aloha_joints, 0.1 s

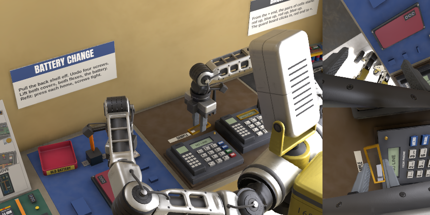R joints 112 34 -106 101 -73 84 -13, 435 -125 70, 0 0 -100, -97 23 0, 27. L joints 132 56 -110 100 -65 101 -111, 410 280 186, 0 0 -100, 45 -89 0, 110. Torso joints 222. Base. Camera -405 1052 1235, 52 -61 -60, -77 -64 -1
[2.300, 0.973, -1.918, 1.746, -1.133, 1.764, -1.929, 1.00, 1.951, 0.597, -1.842, 1.768, -1.272, 1.464, -0.226, 0.25, 0.222, 0.000, 0.000, 0.000]

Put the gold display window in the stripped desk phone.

[2.300, 0.973, -1.918, 1.746, -1.133, 1.764, -1.929, 1.00, 1.960, 0.560, -1.836, 1.854, -1.268, 1.436, -0.026, 0.21, 0.222, 0.000, 0.000, 0.000]
